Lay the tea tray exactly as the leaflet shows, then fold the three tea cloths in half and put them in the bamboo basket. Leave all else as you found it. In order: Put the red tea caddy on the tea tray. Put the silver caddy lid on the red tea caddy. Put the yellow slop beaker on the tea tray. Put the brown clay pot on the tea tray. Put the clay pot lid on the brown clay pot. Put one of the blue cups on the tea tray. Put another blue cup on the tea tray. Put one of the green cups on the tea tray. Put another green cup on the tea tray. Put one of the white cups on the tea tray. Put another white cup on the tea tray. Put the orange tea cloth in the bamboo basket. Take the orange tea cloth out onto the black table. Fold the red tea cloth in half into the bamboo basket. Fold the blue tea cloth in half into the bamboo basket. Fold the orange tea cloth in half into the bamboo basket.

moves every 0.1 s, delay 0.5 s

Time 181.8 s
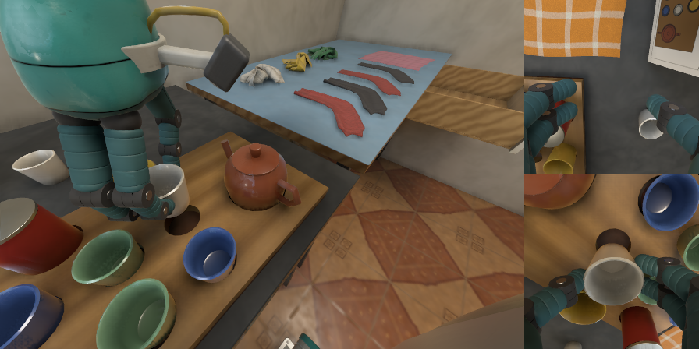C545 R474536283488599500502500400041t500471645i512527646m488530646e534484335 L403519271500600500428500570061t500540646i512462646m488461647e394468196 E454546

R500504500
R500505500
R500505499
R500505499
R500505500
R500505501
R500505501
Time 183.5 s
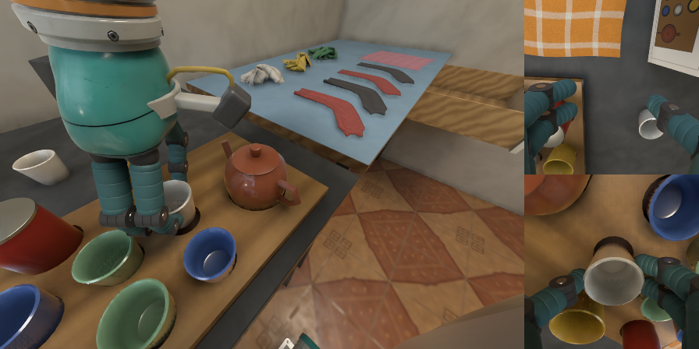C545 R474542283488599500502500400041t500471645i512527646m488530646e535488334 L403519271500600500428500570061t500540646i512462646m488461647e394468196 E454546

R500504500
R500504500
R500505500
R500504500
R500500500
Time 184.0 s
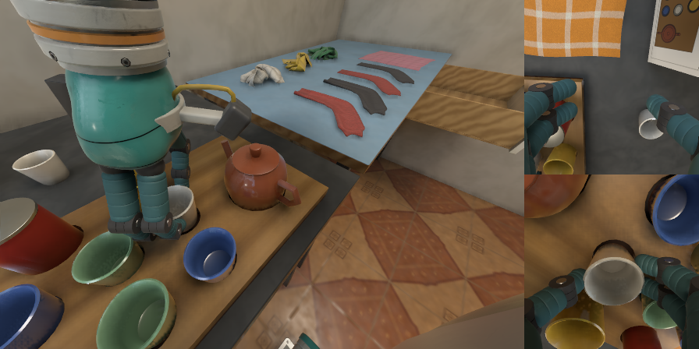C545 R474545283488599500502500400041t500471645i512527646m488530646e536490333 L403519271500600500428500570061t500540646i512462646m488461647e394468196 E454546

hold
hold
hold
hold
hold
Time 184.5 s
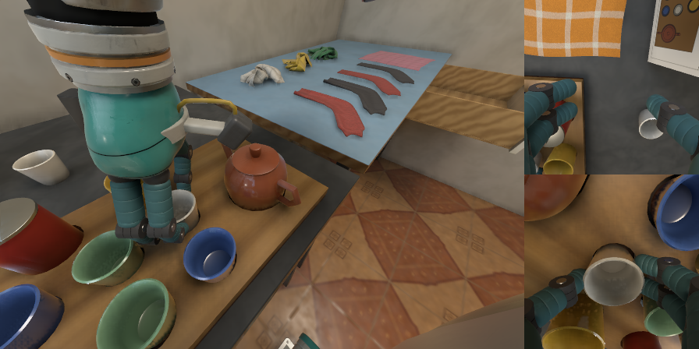C545 R474547283488599500502500400040t500471645i512527646m488530646e536490333 L403519271500600500428500570061t500540646i512462646m488461647e394468196 E454546

Rt500509498i500493498m500492498
Rt500504499i500497499m500496499
Rt500499500i500501500m500501500
Rt500498500i500502500m500502500
Rt500497500i500503500m500503500
Rt500496500i500504500m500504500
Rt500493500i500507500m500506500
Rm500504500
Ri500505500
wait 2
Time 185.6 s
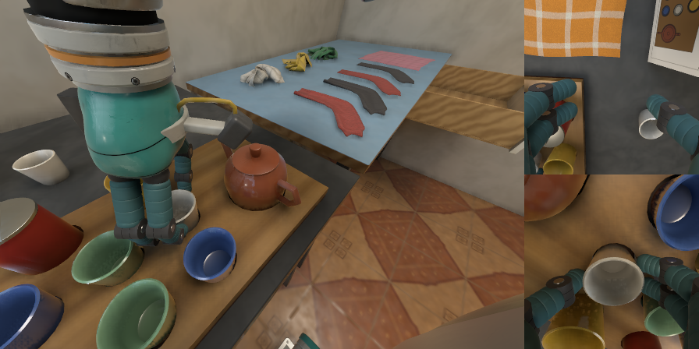C545 R474547283488599500502500400047t500468645i512530646m488533646e536490333 L403519271500600500428500570061t500540646i512462646m488461647e394468196 E454546

hold
R500495500 L501500504t500502500i500497500m500498500
R500490500 L501501508
R500485500 L501502512
R500481500 L502502515
R501476500 L503502519m500499500
R501472502 L503503522
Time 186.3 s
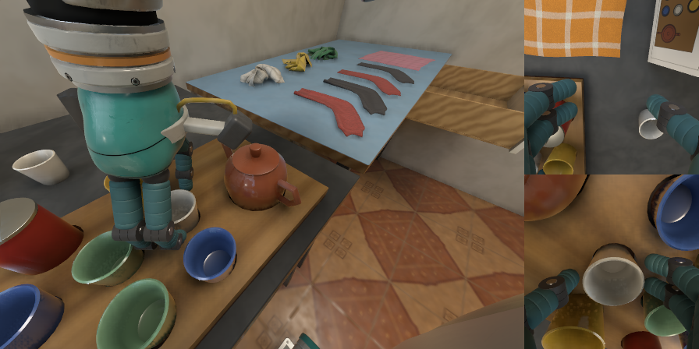C545 R474547283488599500502500400058t500462645i512537646m488537646e536490333 L403519271500600500428500570062t500540646i512462646m488461647e394468197 E454546

R503470507500498500500 L504503527
R506471512500495499500 L504504530
R508476517501491497500 L504504532
R509481520501487496500 L504504532
R510485522501487496500 L504506529
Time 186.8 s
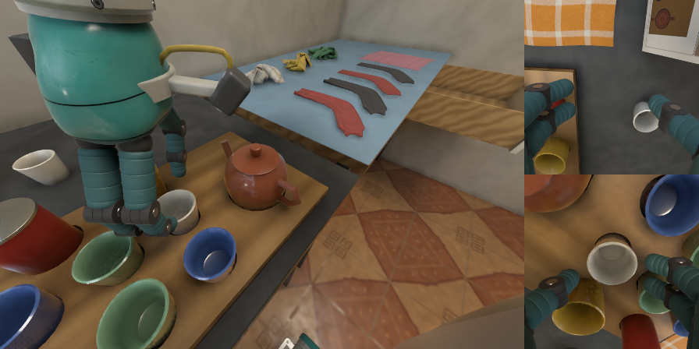C545 R474536283488599500502500400058t500462645i512537646m488537646e534483335 L404520279500600500428500570065t500542646i512459646m488460647e397468206 E454546

R509488522501488497500 L504509526
R509490520501489497500 L503512521
R508491518501490497500 L502514516
R507493516500491498500 L500516510
R506494514500493498500 L500516507
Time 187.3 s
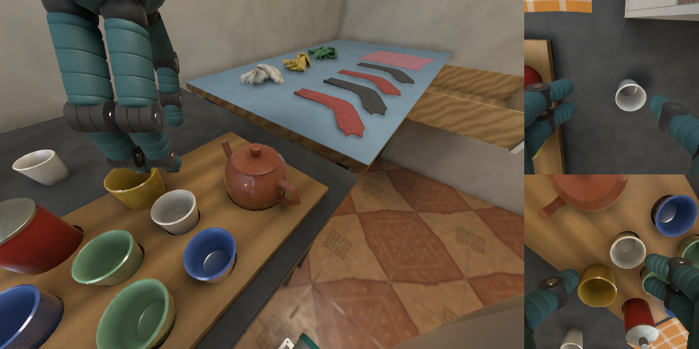C545 R478522291492600499518501402058t500462645i512537646m488537646e541473338 L406522296500600500428500570066t500542646i512459646m488459647e406468222 E454546

R505494511501494498500 L501514504
R504495509501495498500 L500511503
R503497507500496499500 L500508503
R502498505500497500500 L500506502
R502499503 L500503501
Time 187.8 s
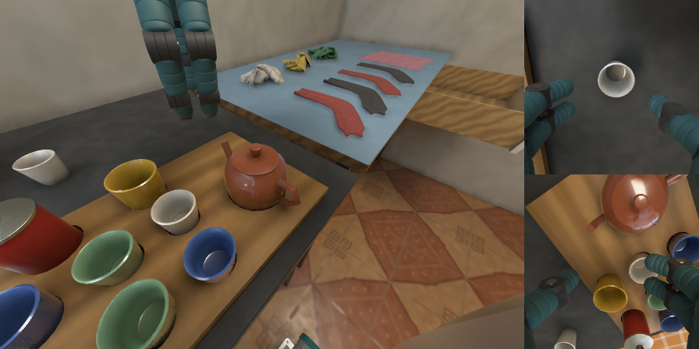C545 R483518301497600499536500407058t500462645i512537646m488537646e548468340 L407530305500600500428500570066t500542646i512459646m488459647e413471230 E454546

hold
hold
hold
L500505500
L500510501
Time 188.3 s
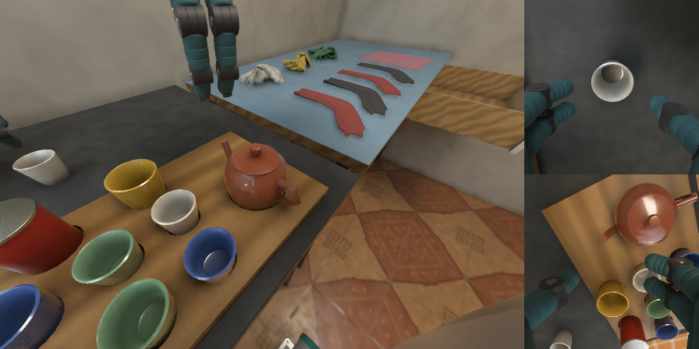C545 R485515305499600500543500410058t500462645i512537646m488537646e551467340 L408535306500600500428500570066t500542646i512459646m488459647e415473232 E454546

L500514501
L500515501
L500517500
L499516500
L499515500
L500513500
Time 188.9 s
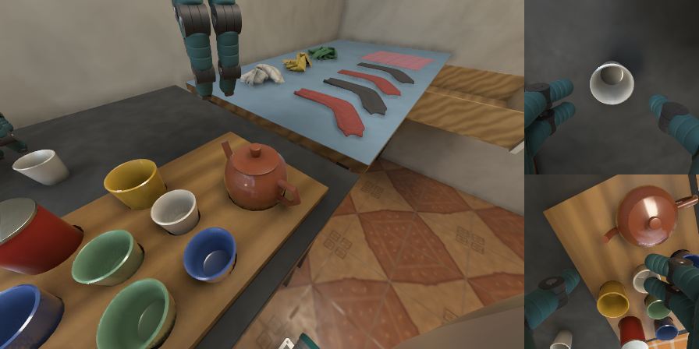C545 R485515305499600500543500410058t500462645i512537646m488537646e551467340 L407537307500600500428500570066t500542646i512459646m488459647e415475232 E454546

L500510500
L500506500
L500503500
hold
hold
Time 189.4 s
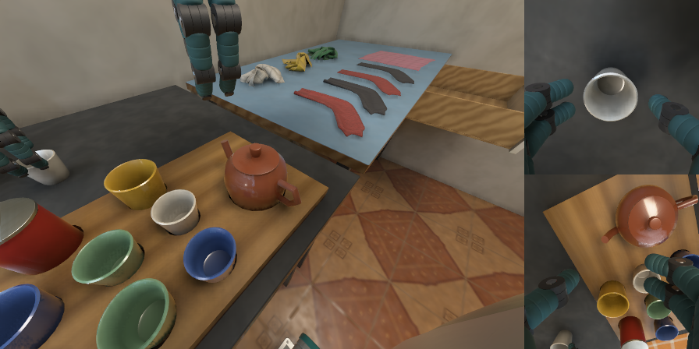C545 R485515305499600500543500410058t500462645i512537646m488537646e551467340 L407546307500600500428500570066t500542646i512459646m488459647e417479233 E454546

Lt500496500i500504501m500504500
Lt500495500i500505501m500505500
Li500505500
Lt500495500i500505500m500505500
Lt500495500i500505500m500505500
Lt500495500i500505500m500505500
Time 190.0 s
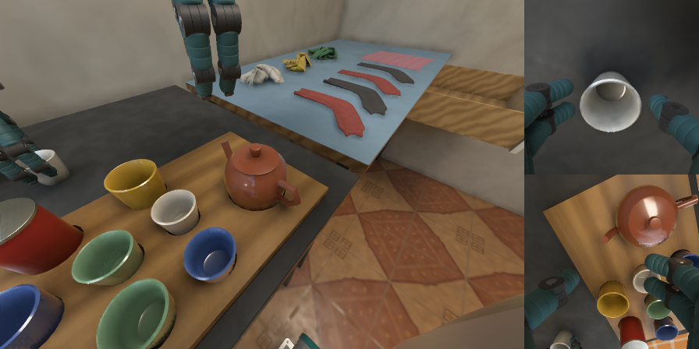C545 R485515305499600500543500410058t500462645i512537646m488537646e551467340 L407549307500600500428500570065t500541646i512459646m488460647e418480233 E454546

Lt500495500i500505500m500505500
Lt500495500i500505500m500505500
Lt500494500i500506500m500506500
Lt500499500i500506500m500501500
Lt500496499i500503499m500503499
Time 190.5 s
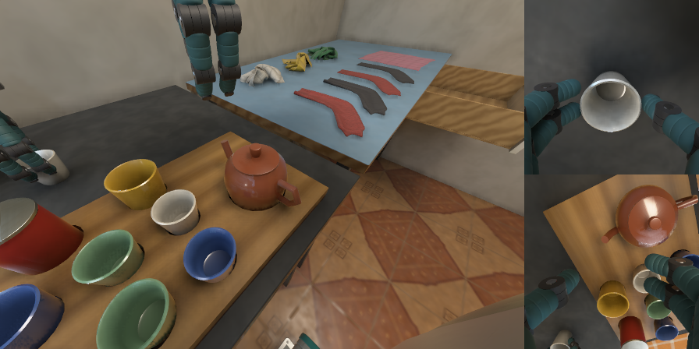C545 R485515305499600500543500410058t500462645i512537646m488537646e551467340 L407549307500600500428500570050t500534646i512467647m488467647e418480233 E454546

Lt500491497i500505498m500506498
Lt500487496i500507497m500509497
Li500508498m500509498
Li500509498
hold
hold
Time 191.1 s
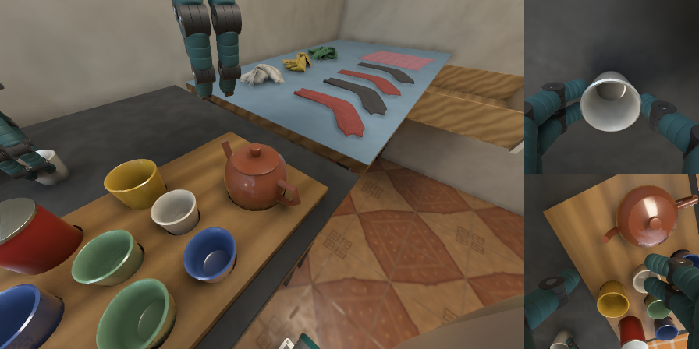C545 R485515305499600500543500410058t500462645i512537646m488537646e551467340 L407549307500600500428500570043t500531646i512471647m488470647e418480233 E454546

L500495500
L501490500
L501484499
L502480498
L502474498500500499500
L502470498
L503464498
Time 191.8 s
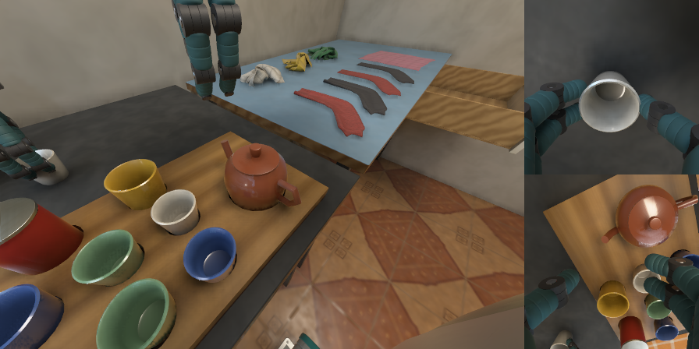C545 R485515305499600500543500410058t500462645i512537646m488537646e551467340 L407547307500600500428500570042t500529645i512471646m488471646e417479233 E454546

L504461495
L510463488500503500500
L517469480500506500500
L522482472500510500500
L526493467499512500500
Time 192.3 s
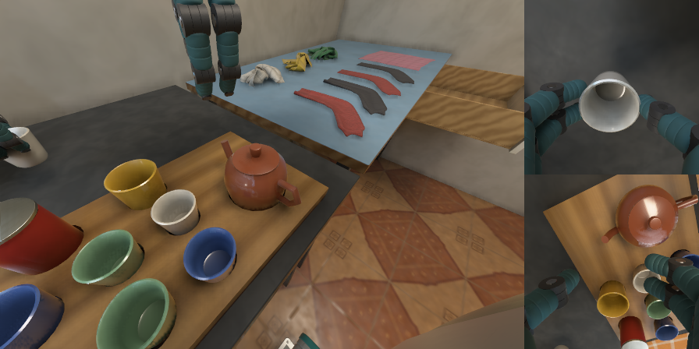C545 R485515305499600500543500410058t500462645i512537646m488537646e551467340 L408534306501600500428500570042t500529645i512471646m488471646e413471231 E454546

L529499465499513499500
L529500465500513499500e487508477
L529500464500513499500
L529500465499512500500
L529500465499512500500
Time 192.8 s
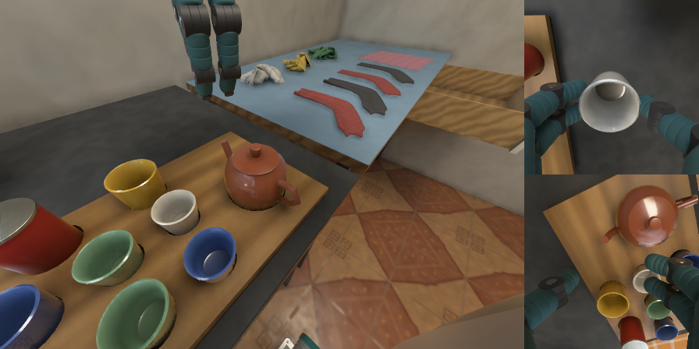C545 R485515305499600500543500410058t500462645i512537646m488537646e551467340 L417518295500600501437499577042t500529645i512471646m488471646e404466220 E454546

R500500500 L529501466499513499500
L529503465499513499500
L529504466500513499500
L529507467500513500500
L529509470499512500500
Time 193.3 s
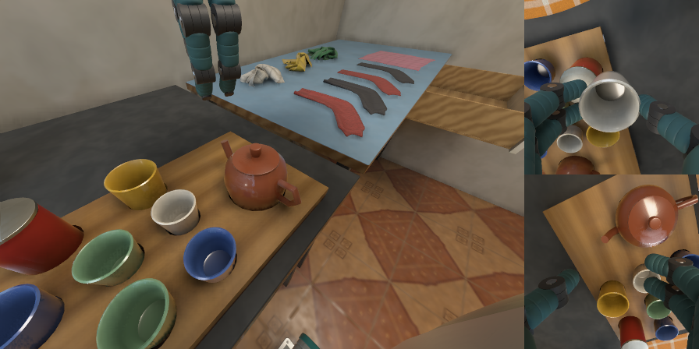C545 R485515305499600500543500410058t500462645i512537646m488537646e551467340 L432518275500600500457499590042t500529645i512471646m488471646e398469208 E454546

L527510472499511499500
L525511474499510499500
L522512478500509500500
L518514482500508500500
L512517487499505500500
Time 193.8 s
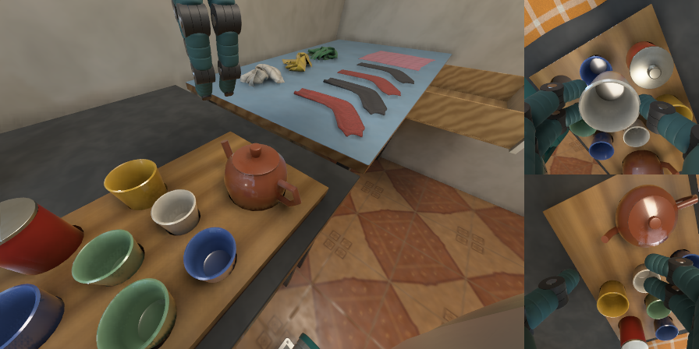C545 R485515305499600500543500410058t500462645i512537646m488537646e551467340 L448520256500600501481499598042t500529645i512471646m488471646e396472203 E454546

L507518493
L504517496
L502515498
L501512499
L500508499
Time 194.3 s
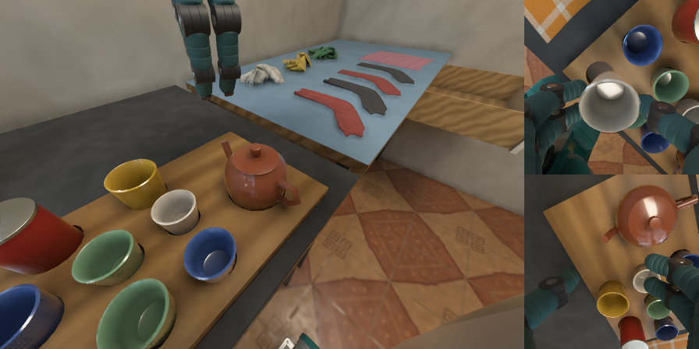C545 R485515305499600500543500410058t500462645i512537646m488537646e551467340 L460527244500600500498500600042t500529645i512471646m488471646e397478203 E454546

L500504499
L500501500
hold
hold
L500501500
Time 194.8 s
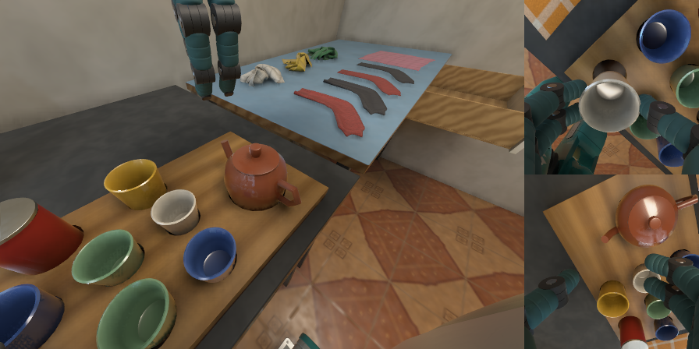C545 R485515305499600500543500410058t500462645i512537646m488537646e551467340 L462535242500600500498500600042t500529645i512471646m488471646e398483202 E454546

L500503500
L500504500
L500505500
L501505500
L501505500
L500505500
L500504500
